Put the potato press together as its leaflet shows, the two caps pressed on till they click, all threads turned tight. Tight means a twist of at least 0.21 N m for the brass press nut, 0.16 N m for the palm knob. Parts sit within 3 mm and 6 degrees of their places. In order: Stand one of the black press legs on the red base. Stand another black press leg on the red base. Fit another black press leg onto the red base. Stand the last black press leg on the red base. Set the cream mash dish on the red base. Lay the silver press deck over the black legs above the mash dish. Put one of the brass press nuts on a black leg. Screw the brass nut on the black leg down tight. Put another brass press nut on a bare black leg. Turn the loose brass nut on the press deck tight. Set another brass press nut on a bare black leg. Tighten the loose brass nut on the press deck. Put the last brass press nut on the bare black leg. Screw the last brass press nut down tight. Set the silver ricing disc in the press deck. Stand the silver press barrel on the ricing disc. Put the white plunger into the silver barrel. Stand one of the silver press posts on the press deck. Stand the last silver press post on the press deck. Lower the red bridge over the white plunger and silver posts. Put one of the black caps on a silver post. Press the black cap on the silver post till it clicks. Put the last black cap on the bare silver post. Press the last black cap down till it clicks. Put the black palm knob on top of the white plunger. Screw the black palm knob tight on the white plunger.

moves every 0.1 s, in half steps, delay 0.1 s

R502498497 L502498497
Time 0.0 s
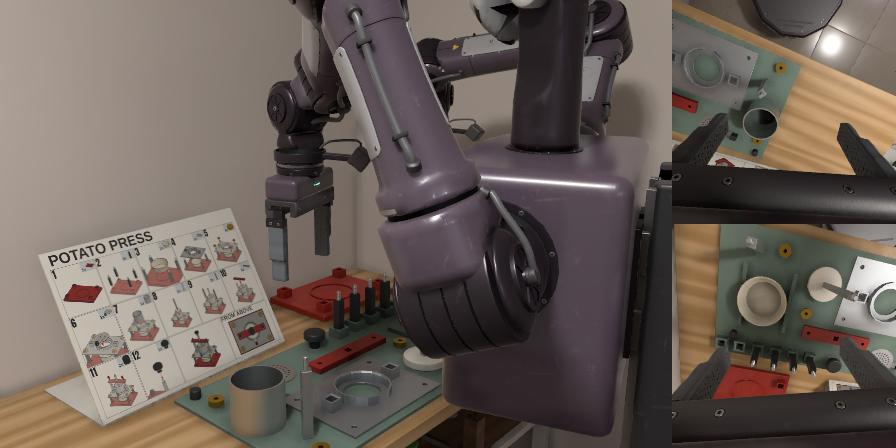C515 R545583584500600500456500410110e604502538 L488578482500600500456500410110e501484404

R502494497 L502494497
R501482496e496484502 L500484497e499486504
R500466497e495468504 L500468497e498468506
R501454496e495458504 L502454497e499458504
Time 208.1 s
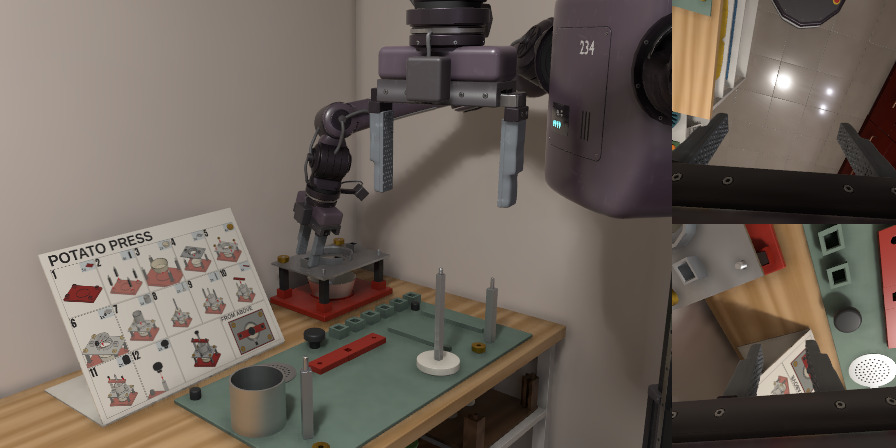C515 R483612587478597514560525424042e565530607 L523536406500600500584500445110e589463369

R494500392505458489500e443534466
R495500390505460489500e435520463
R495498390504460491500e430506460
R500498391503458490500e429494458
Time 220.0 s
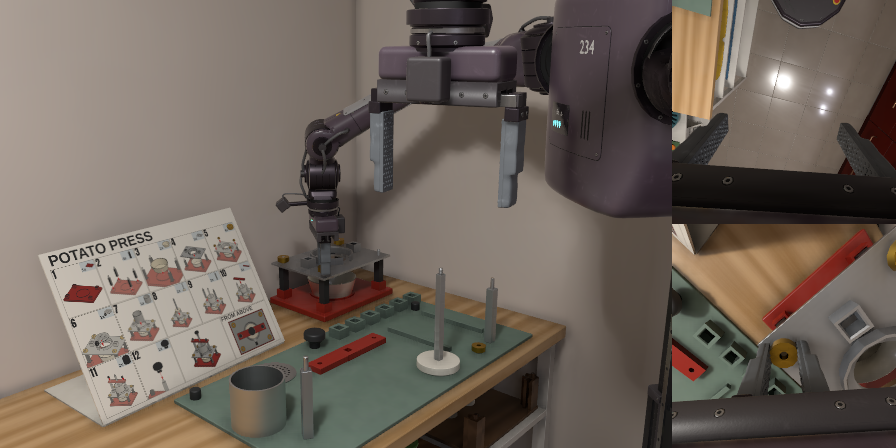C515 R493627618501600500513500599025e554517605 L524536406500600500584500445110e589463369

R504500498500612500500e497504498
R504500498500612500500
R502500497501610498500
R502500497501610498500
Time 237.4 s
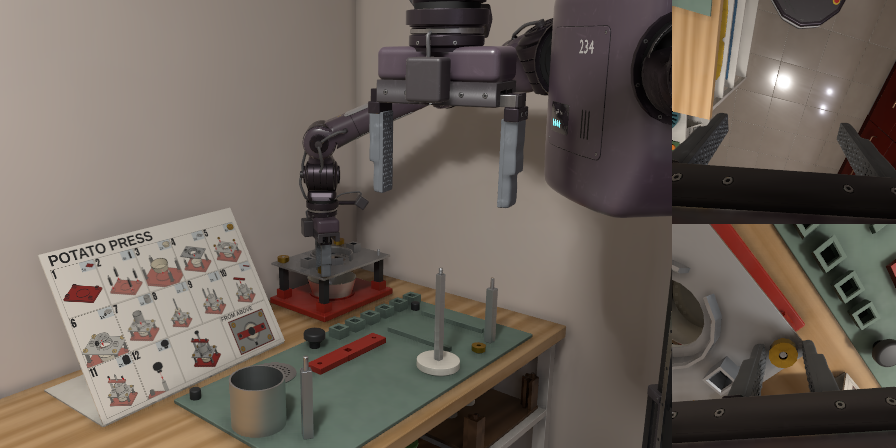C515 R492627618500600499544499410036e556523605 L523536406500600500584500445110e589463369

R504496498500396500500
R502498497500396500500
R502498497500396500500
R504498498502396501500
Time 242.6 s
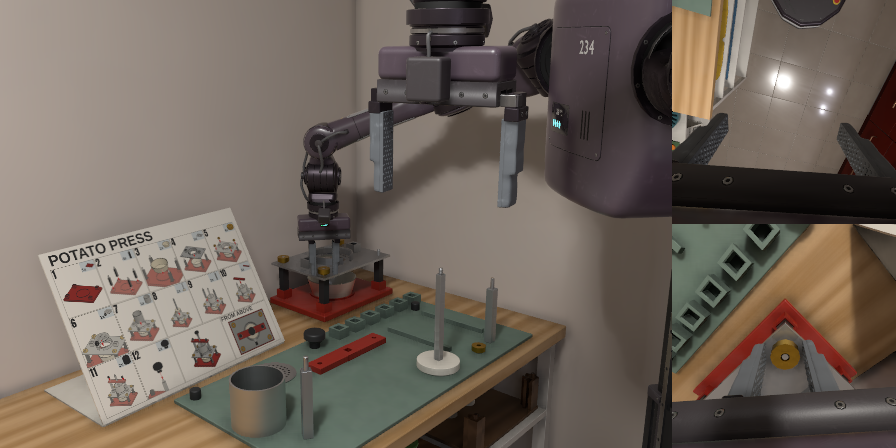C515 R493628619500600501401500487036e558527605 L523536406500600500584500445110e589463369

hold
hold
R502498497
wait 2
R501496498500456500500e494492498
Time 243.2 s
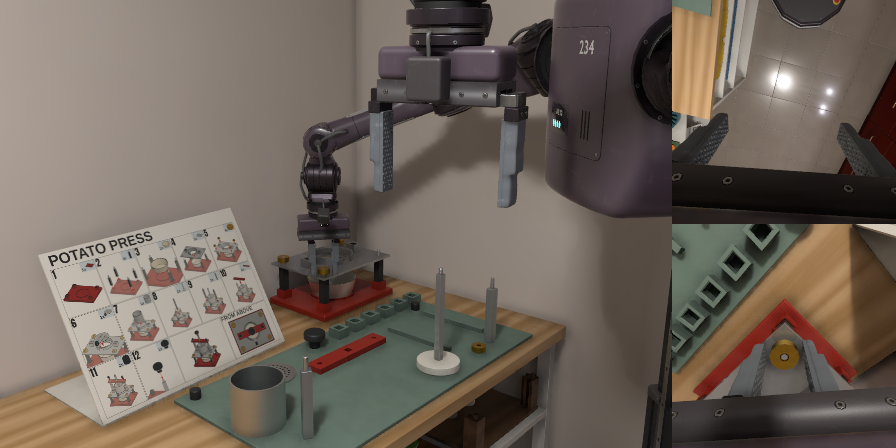C515 R493628619500600501401501487036e558527605 L523536406500600500584500445110e589463369

R501494498500412500500
R501494498499398502500
R502496497499398502500
R504498498500396500500
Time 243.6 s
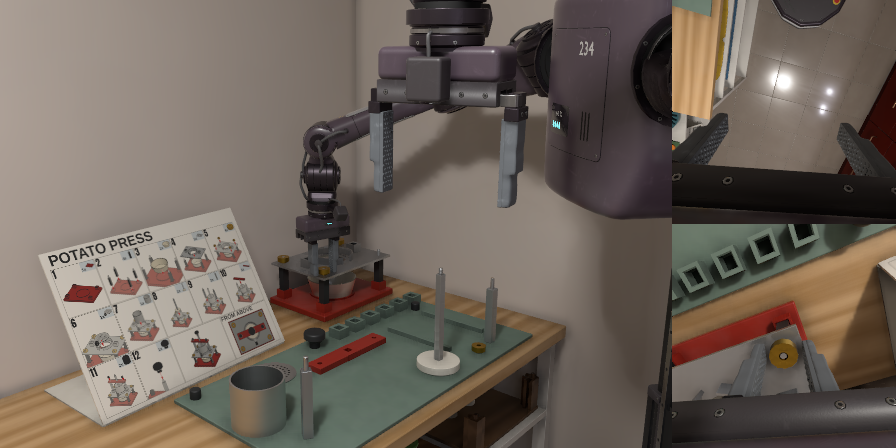C515 R492627619500600500426500433036e558525606 L523536406500600500584500445110e589463369

R502498497500396500500
R501498496500396500500
R502498497500396500500e488492496
R502498497500396500500
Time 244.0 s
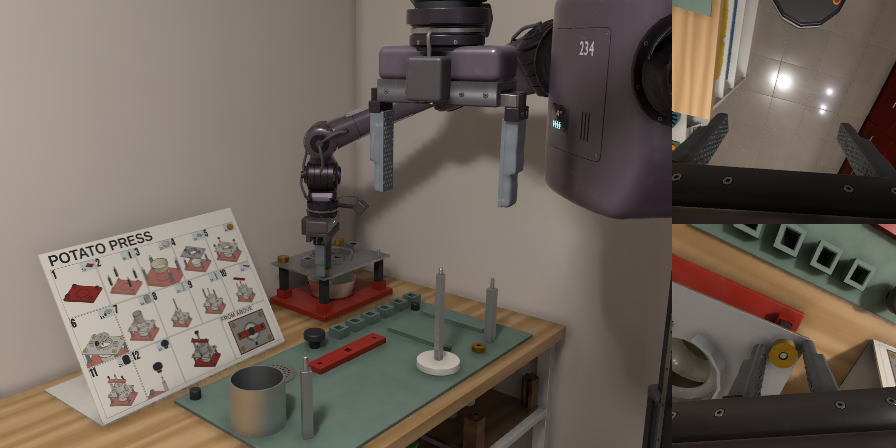C515 R492628619500600499506499400036e557524605 L523536406500600500584500445110e589463369

R502496497500396500500
R502498497500396500500
R504498498499396502500
R504498498499396502500
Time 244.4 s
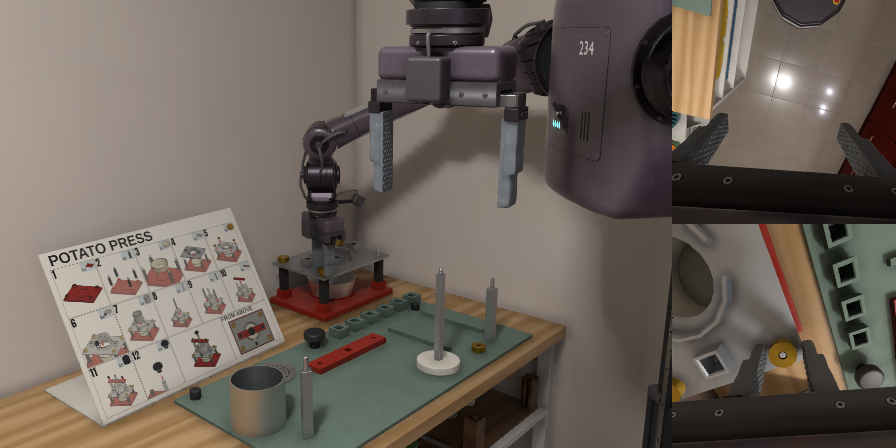C515 R492628618500600499575499434036e556522605 L523536406500600500584500445110e589463369

R504496498500396500500
R502498497500394500500
R501498498500396500500e487490493
R503498500499396502500
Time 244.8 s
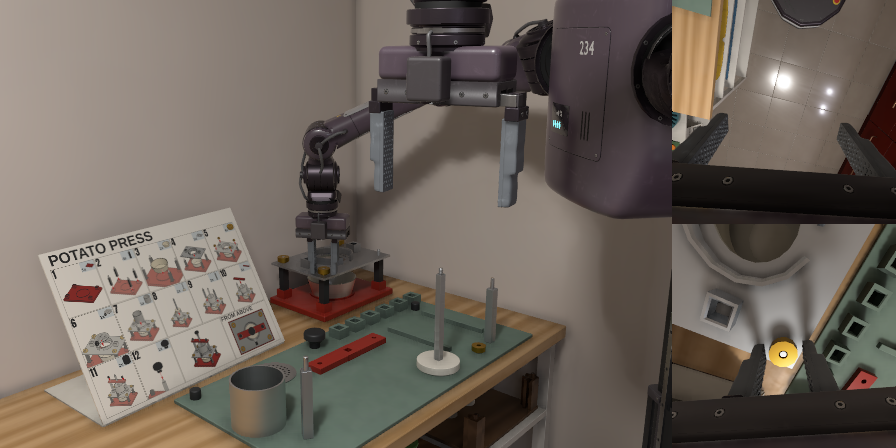C515 R493628618501600499600499497036e555521605 L523536406500600500584500445110e589463369

R503496500500396503500
R506498499502396501500
R504496498500396500500
R504498498500396500500
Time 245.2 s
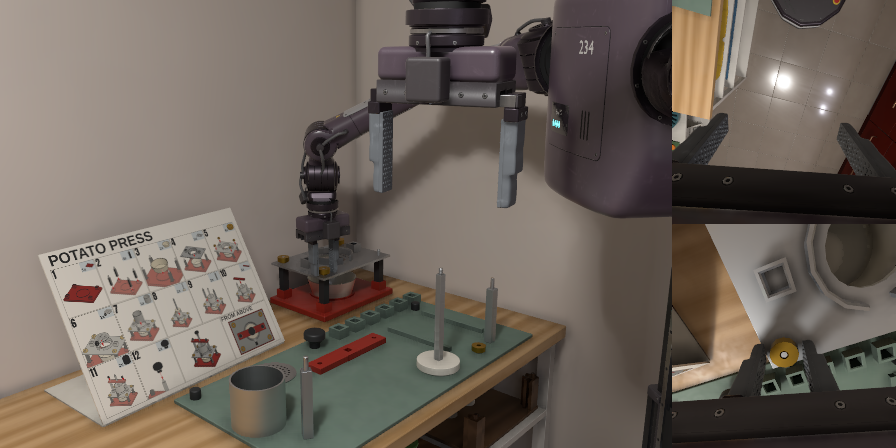C515 R493628618501600500573499569036e555519605 L524536406500600500584500445110e589463369

R501498498500396500500
R503498500500396500500
R503496500499396502500e490486497
R503498500500396500500
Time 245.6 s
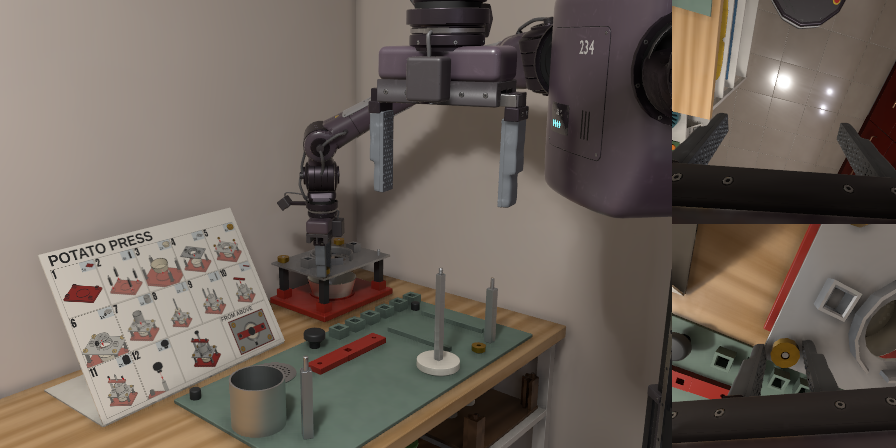C515 R493628619501600500502500600036e554517605 L523536406500600500584500445110e589463369

R501496498500396500500
R503498500500396500500
R503498500500402500484
R502498497500436500500
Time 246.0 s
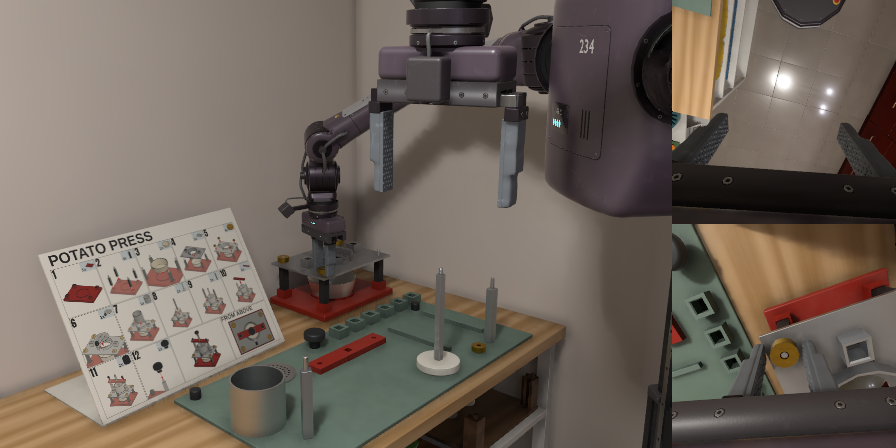C515 R493628619501600501431500572036e553515604 L523536406500600500584500445110e589463369

R502496497499482502500
R502498497500536500500
R504500498500580500500
R502500497500598500500
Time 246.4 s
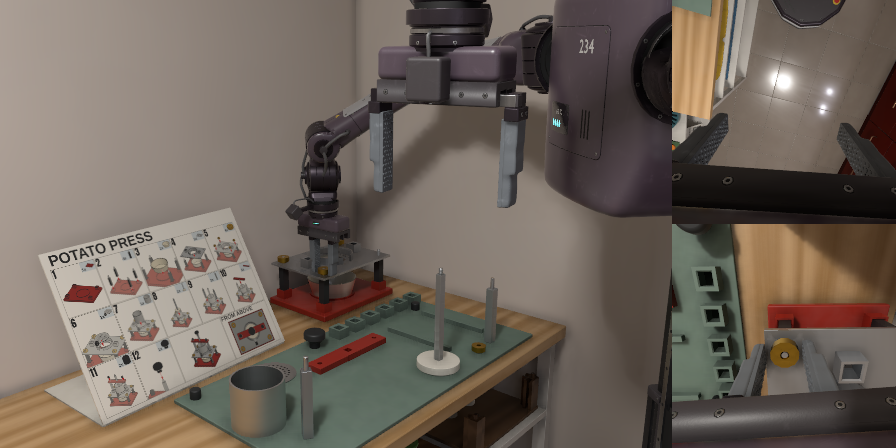C515 R493628619501600501432500574026e553516605 L524536406500600500584500445110e589462369

R504500498500602500500
R504500498500604500500
R504500498501602498493
R504500498501602498504
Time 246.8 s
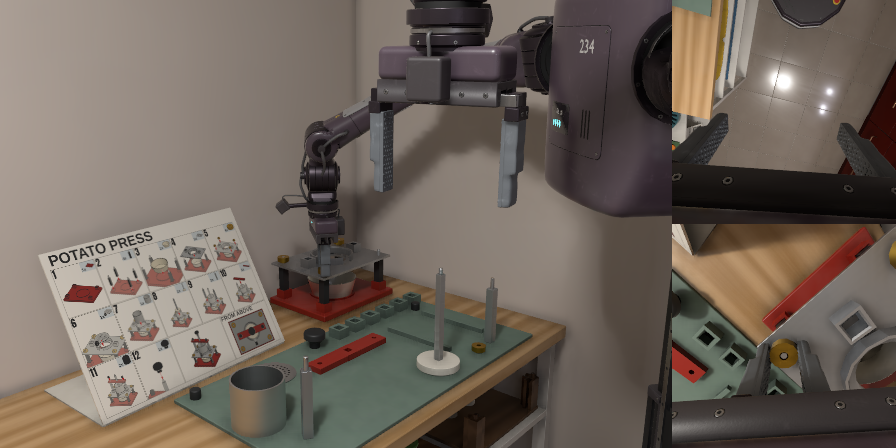C515 R493628619501600500512500599026e554518605 L524536406500600500584500445110e589462369

R502500497500602500500
R502500497500602500500e497504498
R502500497501602498500
R502500497501602498500
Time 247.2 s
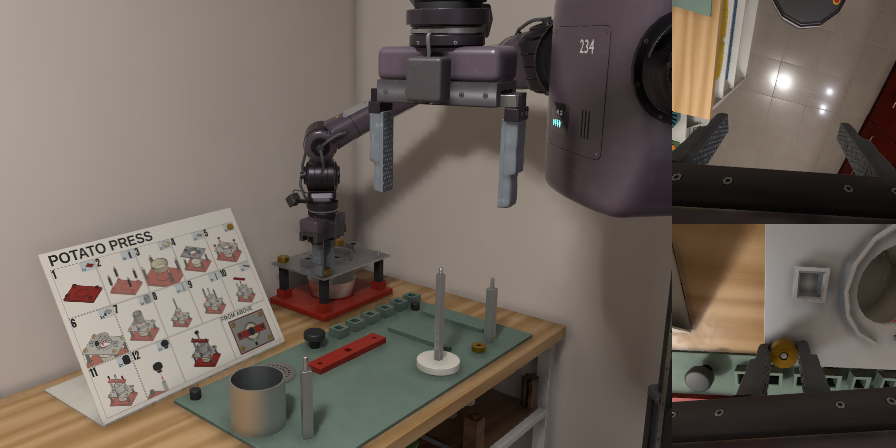C515 R493628618501600499578500563026e555519605 L524536406500600500584500445110e589463369

R504500498501602498500
R504500498500602500500
R504500498500596500500
R504500498501560498500
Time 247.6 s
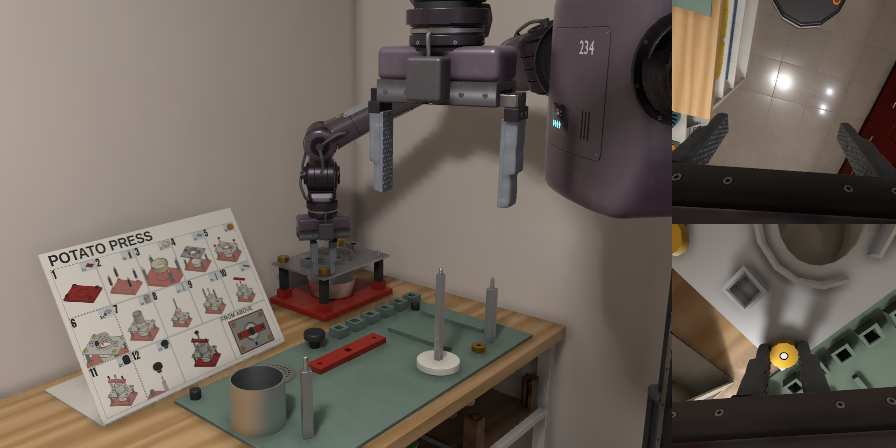C515 R492628618500600499600500492026e556521605 L523536406500600500584500445110e589463369

hold
hold
hold
R504500498500520500500
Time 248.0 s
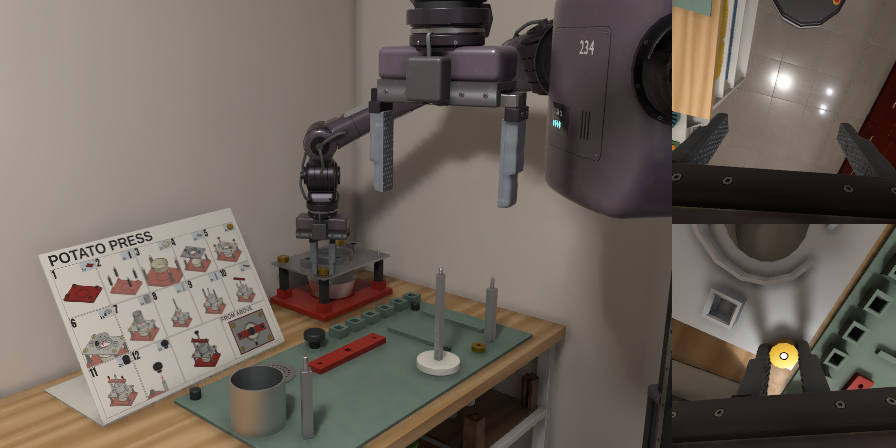C515 R492628618500600499599499483026e556522605 L523536406500600500584500445110e589463369

R504500498500542500500
R504500498500550500500
R504500498500550500500
R504500498501548498500
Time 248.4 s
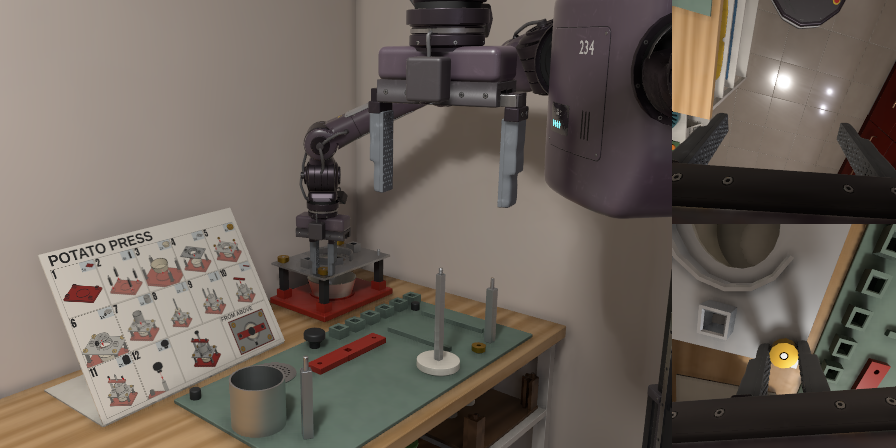C515 R492628618500600499589500454026e557522605 L523536406500600500584500445110e589463369

R504500498501550498500
R504500498500550500500
R504500498500550500500
R504500498500550500500e490500497
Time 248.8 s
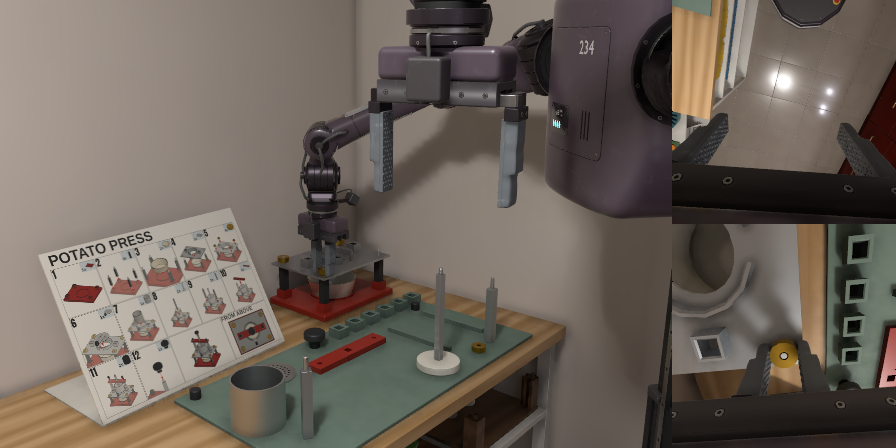C515 R492628618500600499566500425026e557523605 L523536406500600500584500445110e589463369

R504500498500550500500
R504500498500550500500
R504500498500552500500
R504500498501552498500
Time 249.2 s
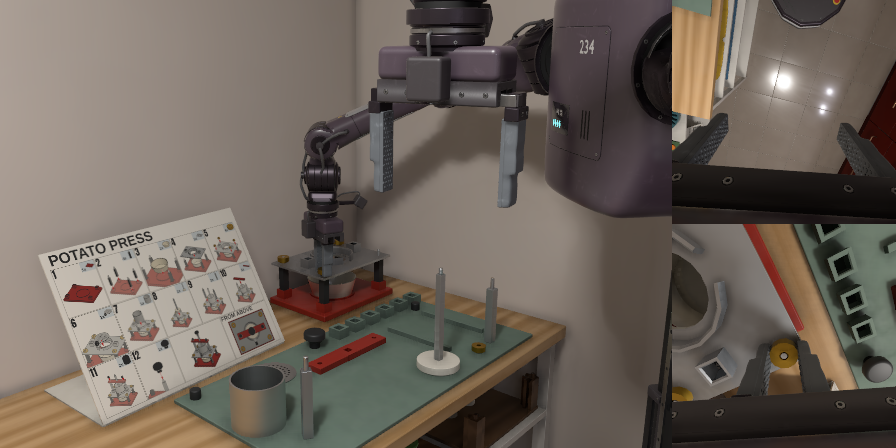C515 R492628619500600499535500406026e557523605 L523536406500600500584500445110e589463369

R502500497501550498500
R501500498500538500500
R501498498499524502490
R501498498500518500500
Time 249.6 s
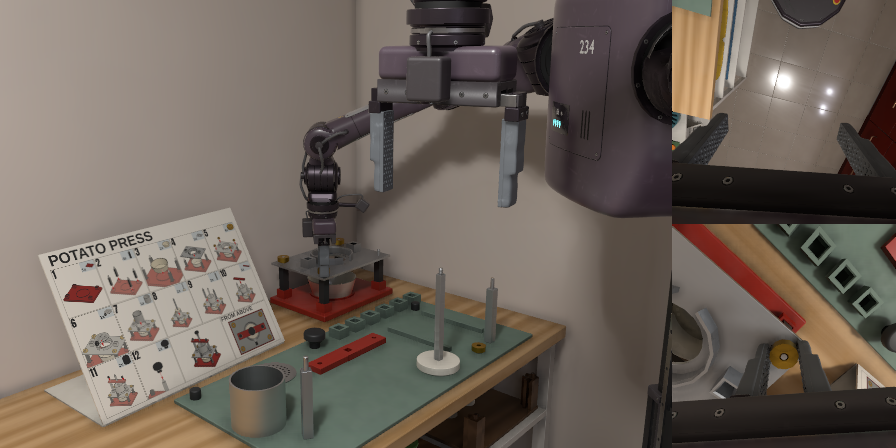C515 R492628619500600500504500400027e557524605 L524536406500600500584500445110e589463369

R501498498500518500500
R501498498500518500500
R504498498500520500500
R504498498500532500500
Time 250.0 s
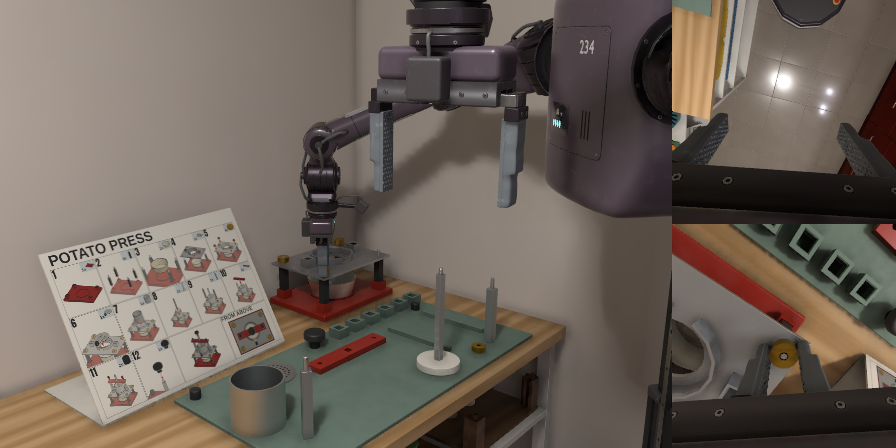C515 R492628619500600500489500401026e557524605 L523536406500600500584500445110e589463369

R504498498500542500500
R501498498500548500504
R503498500500550500500
R503498500500552500500
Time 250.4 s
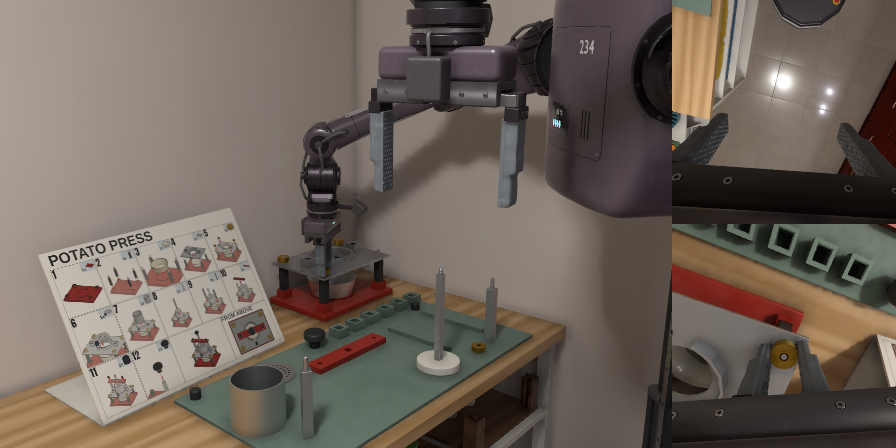C515 R492628619500600500461500408025e557525605 L524536406500600500584500445110e589463369

R501498498500492500500
hold
hold
hold
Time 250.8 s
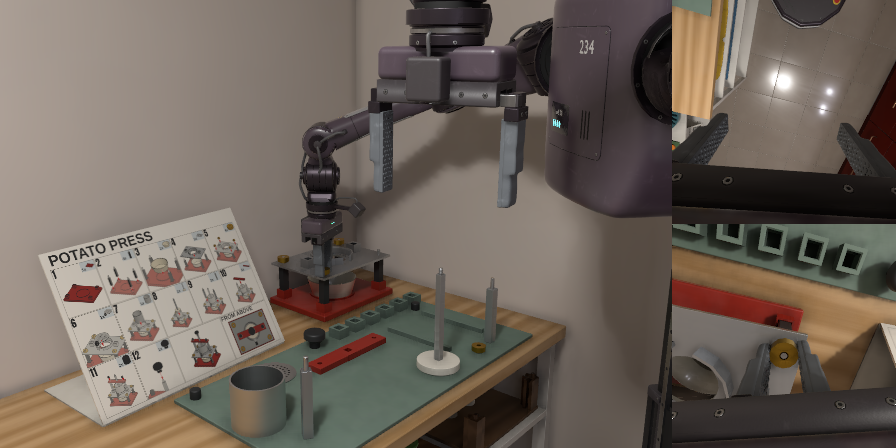C515 R492628619500600500459500409025e557525605 L523536406500600500584500445110e589463369

hold
R504498498500496500516
hold
hold
